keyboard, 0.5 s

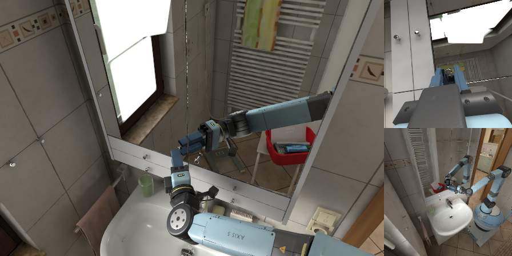R -52 622 569, -18 0 98, 0 -100 0, 30. Camera 1953, 0 66 75, 100 1 0

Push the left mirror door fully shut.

> d4 r1 z40
